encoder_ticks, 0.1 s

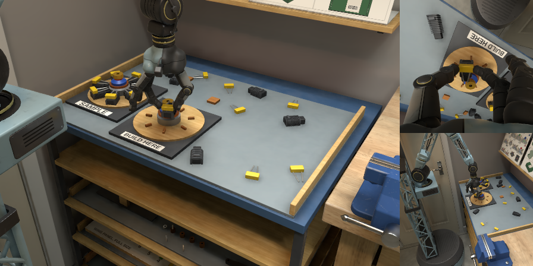R joints 26 26 4 132 -5 22 -127, 496 -181 135, 1 0 -100, -32 95 -1, 30, tips 0 -28 175, 30 94 176, 0 25 178, -30 95 176. Torso joints 658. Camera -413 -760 718, 75 39 -54, 46 -89 0
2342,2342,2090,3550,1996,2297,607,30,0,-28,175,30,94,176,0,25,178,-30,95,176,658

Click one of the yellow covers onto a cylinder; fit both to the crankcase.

2334,2339,2089,3576,1991,2280,615,15,0,-13,171,30,95,176,0,3,170,-30,95,176,658
